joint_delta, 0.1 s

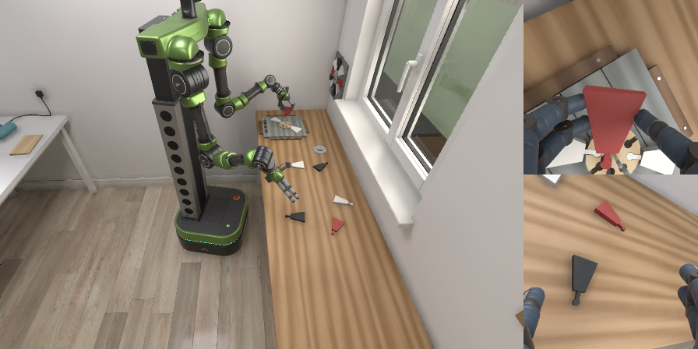R joints 28 5 116 28 -109 36, 548 -396 155, 66 -25 -71, 27 -81 53, 126, tips 0 -75 146, 12 74 147, -12 74 147. L joints 42 -5 116 41 -73 110, 467 465 99, 32 19 -93, 89 -40 22, 42, tips 0 32 145, 12 -30 147, -12 -25 146. Torso joints 596. Base. Camera 546 -1305 1092, -10 73 -67, 99 15 1

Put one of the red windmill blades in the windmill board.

Ri500500500m500500500 L471539460317503851485t500492498i500507499m500505499 B500500500
